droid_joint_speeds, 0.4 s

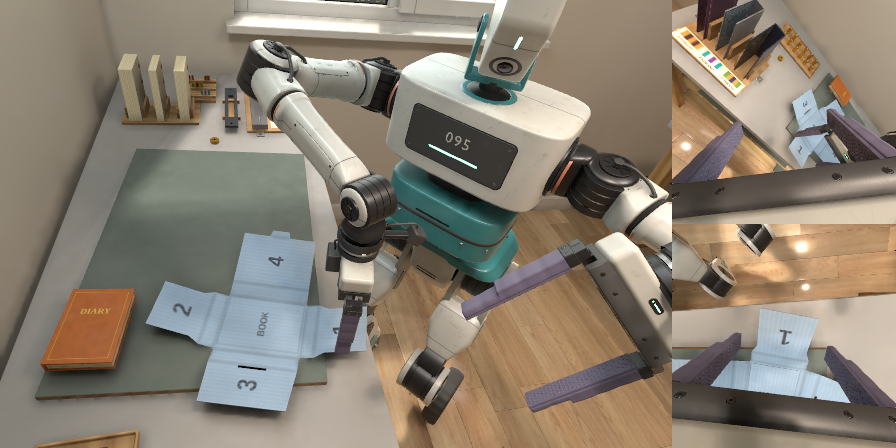R joints 108 12 -106 92 -72 78 -50, 430 -4 886, 0 -1 -100, 80 60 -1, 128. L joints 77 70 -41 114 102 -81 60, 481 239 1092, 50 -50 -71, 8 -79 61, 128. Torso joints 285. Base. Camera 834 210 1504, -62 -40 -67, -62 78 11

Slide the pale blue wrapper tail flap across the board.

[-0.02, 0.00, -0.02, 0.01, -0.02, -0.04, 0.08, 0.00, 0.00, 0.00, 0.00, 0.00, 0.00, 0.00, 0.00, 0.00, 0.000, 0.000, 0.000, 0.000]
